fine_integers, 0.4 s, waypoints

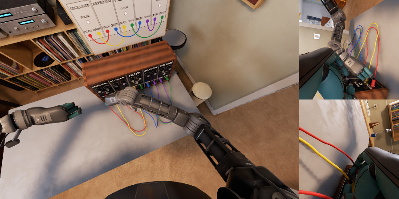R 483 205 908, 55 17 -82, -29 96 0, 12, tips 17 28 106, 18 68 108, 7 44 74, -10 40 66. L 381 329 1078, 65 -10 -75, 14 99 -1, 14, tips 17 -27 107, 17 -67 108, 6 -43 75, -10 -40 66. Base. Head -5 68. Camera 217 -4 1516, 37 -3 -93, -8 -100 0
48287,20488,90839,-3661,25056,1178,1249,1741,2810,10616,1771,6761,10773,650,4356,7398,-992,4021,6602,38119,32904,107805,1666,24149,-709,1362,1719,-2672,10664,1748,-6738,10765,633,-4329,7459,-1019,-4007,6635,0,0,0,-822,11882

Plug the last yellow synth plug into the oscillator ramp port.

47326,18736,93192,-3701,25136,1126,1449,1726,2607,10627,1732,6723,10784,649,4379,7400,-991,3996,6580,38119,32909,107744,1664,24147,-712,1392,1732,-2632,10673,1680,-6665,10744,658,-4314,7447,-1021,-4008,6561,4,-6,1,-819,11881
